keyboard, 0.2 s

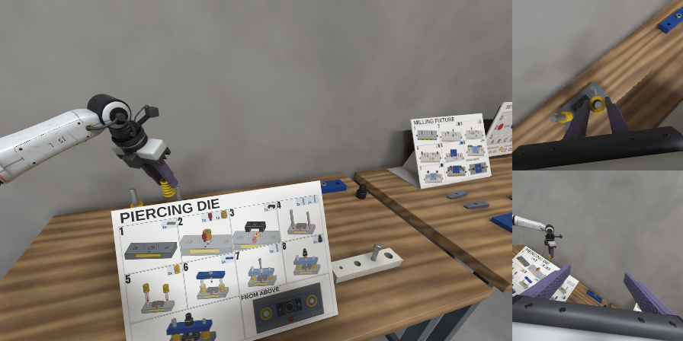R 255 3 114, -34 7 94, 84 -42 34, 128. L -267 340 567, 13 90 41, 95 0 -31, 37. Base. Head 28 28. Camera 1398, 0 47 88, 100 0 0

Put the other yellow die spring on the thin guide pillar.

L> d3 r18 w36 q4 x10
